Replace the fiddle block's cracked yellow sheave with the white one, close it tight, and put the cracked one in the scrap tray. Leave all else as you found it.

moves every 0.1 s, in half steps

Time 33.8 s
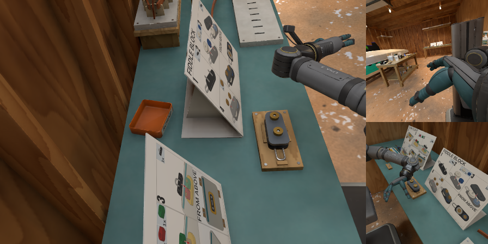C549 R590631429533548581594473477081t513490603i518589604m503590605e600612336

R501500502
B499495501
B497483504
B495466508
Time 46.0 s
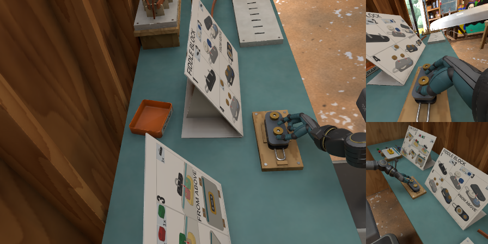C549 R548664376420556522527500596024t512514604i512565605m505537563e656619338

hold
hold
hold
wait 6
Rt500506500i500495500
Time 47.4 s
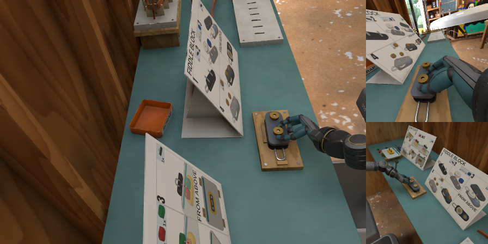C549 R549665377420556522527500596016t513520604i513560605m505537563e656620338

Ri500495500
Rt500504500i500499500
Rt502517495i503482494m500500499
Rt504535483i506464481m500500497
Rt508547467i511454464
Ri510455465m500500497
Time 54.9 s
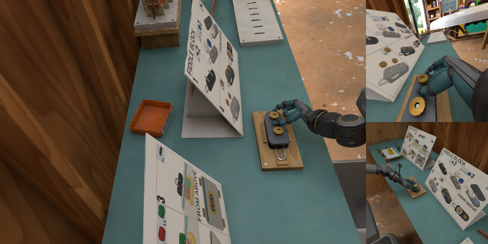C549 R549665391420556522526500596024t513514604i513565605m505536562e653617339

Rt500504500i500496500
hold
Ri500496500
Rt499504500i499496500
hold
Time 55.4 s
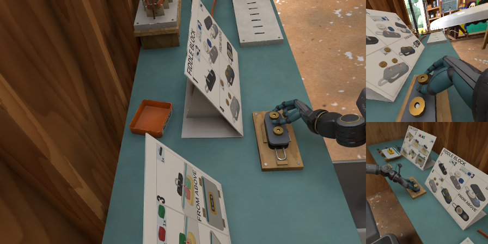C549 R549665391420556522526500597018t513518604i513560605m505536562e654617339

Rt500504500i500496500
Rt500504500i500496500
Ri500501500
Rt500504500i500501500
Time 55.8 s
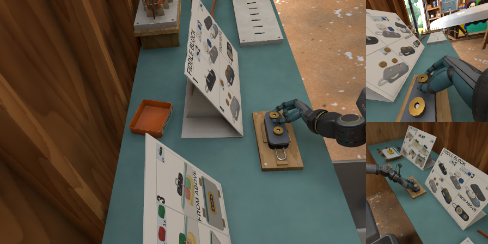C549 R549665391420556522526500597013t513522604i513559605m505536562e654617339

Rt500508498i501490498
Rt503528489i505470488m500500498
Rt506543473i509456472m500500497
Rt508546467i511454466
Rt508547466i511454465m500500497
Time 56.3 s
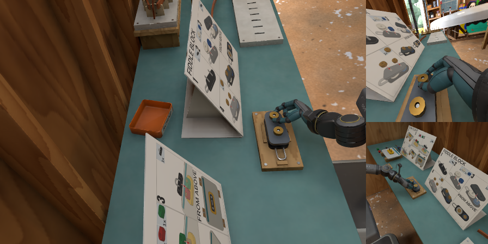C549 R549665391420556522526500597009t513525604i513557605m505536560e653618339

R499498504500496500500t508546467
R500498506500490500500t508544468i512452464m500500497
R500498508500484500500t508543469
R500498508500478500500
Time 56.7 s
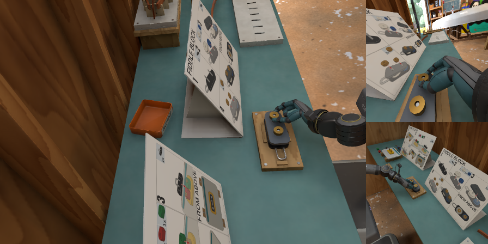C549 R549665391419556518522500597008t513527603i512558604m505536557e654617339

R500498508500476500500i512452465m500500497
R500498508500476500500
R500498508500476500500
R500498508500476500500
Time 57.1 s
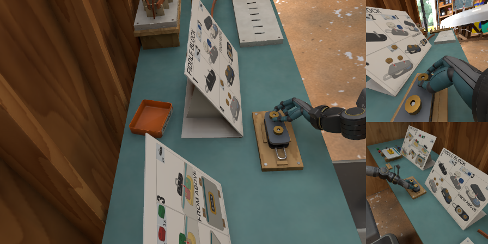C549 R549665391418556509510500599008t515526604i512558604m505536554e656615340

R500498506498478500500t505544468i511453466m500501499
hold
hold
hold
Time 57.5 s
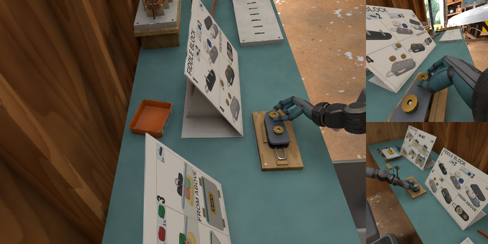C549 R549665391417556501502500600009t516526604i512557604m505537553e657613340

hold
hold
R499498504500490500500
R500498506500482500500
R500498506500474500500
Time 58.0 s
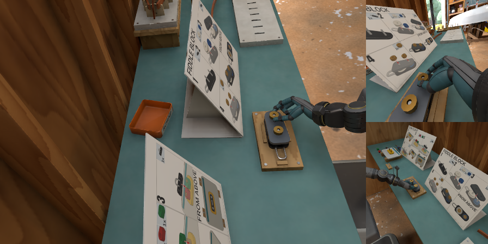C549 R549665391417556499499500600009t516526604i512557604m505537553e658612341

R498498507498472500500
R498498507498470500500
R498498507498470500500
R498498507500470500500
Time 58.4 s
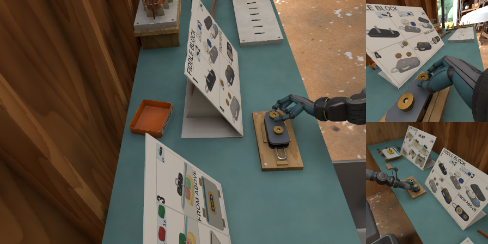C549 R549665392418556487484500599009t515526604i512557604m505537553e657609342

R498498507500472500500
R498498507500480500500
R497498505498488500500
hold
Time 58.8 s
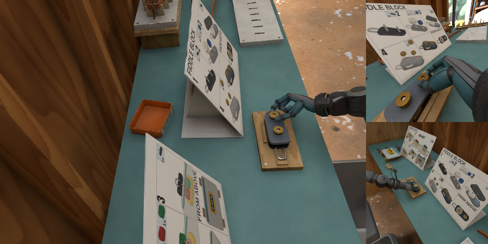C549 R549665392420556478473500596009t514526603i512558604m505537553e656606344

hold
Rt505543469
hold
Rt501526488i505471488
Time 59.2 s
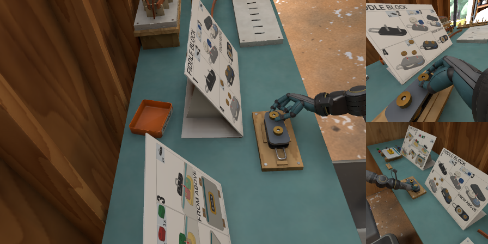C549 R549665391421556476471500596008t512527603i512558604m505537553e655605344

Rt501500500i500499500
Rt502499500i500501500
Rt501500500i499502500
Rt501500499i500502500
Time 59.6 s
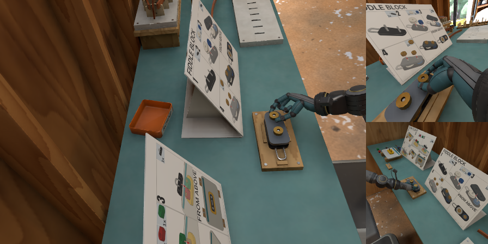C549 R549665392421556476472501596013t513523604i512560604m505537553e655605344

Rt501499499i500503500
Rt501491500i500507501m500499503
Rt500489501m500499506
Ri500504501m500499506
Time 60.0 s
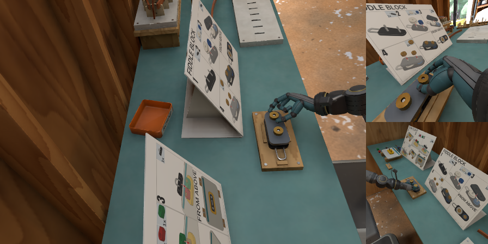C549 R549665392420556476472500596022t513517604i512566605m505536556e655605344

R500500502t499497500i500500501m500500505
Ri501498500m500501504
Rt500501500i500498500
hold
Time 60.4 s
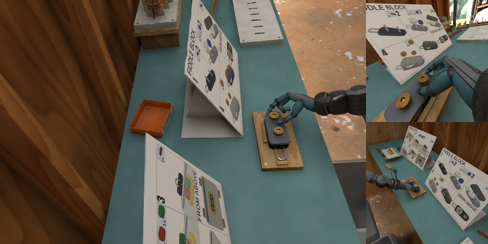C549 R549665392420556476472500596025t513514604i513565605m505537562e655605344

Rm500500501
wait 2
R498490500500520500500
R500480498500542500500
R499468494500566500500
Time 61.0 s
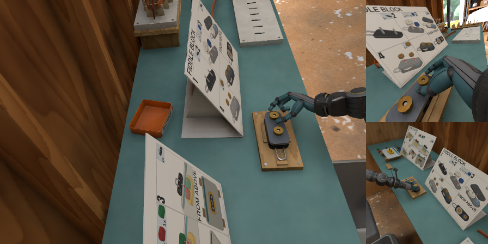C549 R549663392418556486483500599025t513514604i512565605m505537562e657606344

R499464490499582494500e497534482
R498468490490588476500e452492504
R494472493477586452500
R491478498464578431500
